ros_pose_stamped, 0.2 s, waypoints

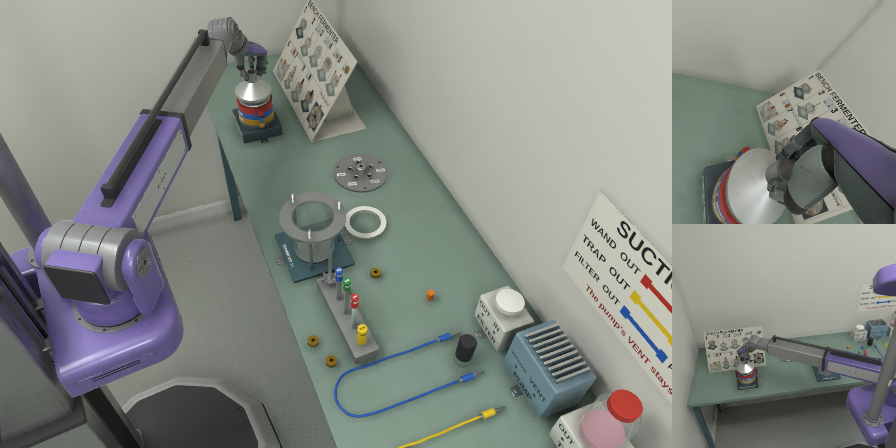R 590 697 1005, 0 0 -100, 82 57 0, 24, tips 15 26 122, 21 65 123, 4 66 123, -12 60 120, -27 61 108. Base. Camera 147 -759 2017, 30 59 -75, 89 -45 0
pose: {position: {x: 0.5901, y: 0.6971, z: 1.0054}, orientation: {x: 0.461, y: 0.887, z: 0.001, w: 0.001}}
gripper: {position: 0.0240}
thumb: {thumb_x: 0.0153, thumb_y: 0.0264, thumb_z: 0.1217}
index: {index_x: 0.0208, index_y: 0.0649, index_z: 0.1230}
middle: {middle_x: 0.0038, middle_y: 0.0660, middle_z: 0.1232}
ring: {ring_x: -0.0120, ring_y: 0.0599, ring_z: 0.1195}
little: {little_x: -0.0272, little_y: 0.0613, little_z: 0.1077}
base: {forward: 0.0000, left: 0.0000, turn_left: 0.000}

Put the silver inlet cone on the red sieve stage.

pose: {position: {x: 0.5901, y: 0.6967, z: 1.0056}, orientation: {x: 0.461, y: 0.887, z: 0.002, w: 0.001}}
gripper: {position: 0.0089}
thumb: {thumb_x: 0.0162, thumb_y: 0.0430, thumb_z: 0.1169}
index: {index_x: 0.0203, index_y: 0.0551, index_z: 0.1208}
middle: {middle_x: 0.0045, middle_y: 0.0580, middle_z: 0.1204}
ring: {ring_x: -0.0121, ring_y: 0.0599, ring_z: 0.1196}
little: {little_x: -0.0272, little_y: 0.0612, little_z: 0.1077}
base: {forward: 0.0000, left: -0.0002, turn_left: 0.000}
